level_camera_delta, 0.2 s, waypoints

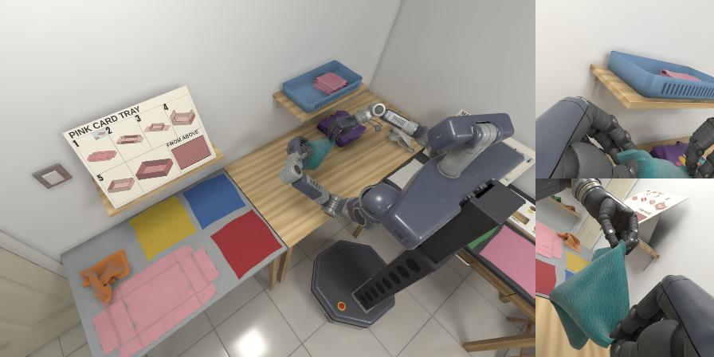R 332 938 905, -47 86 -19, -84 -50 -21, 0, tips 13 39 126, 21 50 126, 4 50 126, -13 47 122, -28 49 109. L 197 879 813, 67 51 54, 48 26 -84, 2, tips 16 -42 123, 21 -60 125, 4 -58 124, -13 -55 122, -27 -56 109. Base. Camera 1225, 2 81 58, 100 -2 0

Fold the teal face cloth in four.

R500500500t504523492i499488495m501494497r500500500l500500500 L500500500500500500498t500495498i500507498m500502499r500500500l500500500 B500500500
